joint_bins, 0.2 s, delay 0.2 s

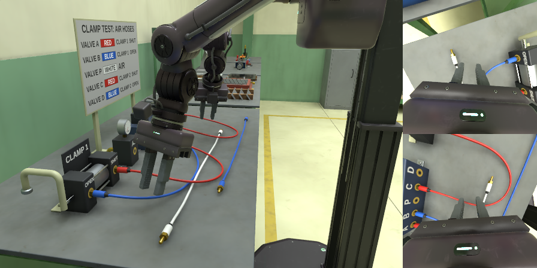R joints 91 0 -121 92 -77 -10 74, 421 -46 88, 17 -30 -94, -94 -34 -7, 28. L joints 87 77 -116 98 -56 -25 -4, 438 491 88, 19 29 -94, 92 -40 6, 28. Torso joints 812. Base. Camera 241 1004 382, 18 -93 -32, -98 -19 0

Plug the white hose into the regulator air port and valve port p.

134 125 117 131 138 145 153 64 125 123 128 123 117 132 153 64 128 128 128 128
